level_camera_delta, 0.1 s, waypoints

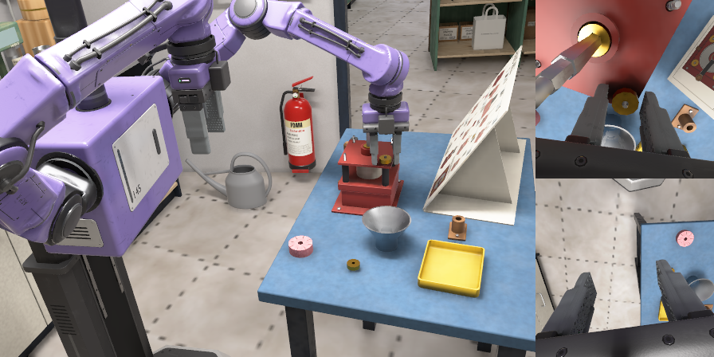R -132 342 751, 0 100 0, 22 0 98, 66. L 199 571 1037, 0 100 0, 99 0 -14, 36. Base. Camera 710, -6 50 87, 99 11 0

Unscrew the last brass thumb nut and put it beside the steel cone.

R500500500500500500500 L500500500500590500500 B500500500
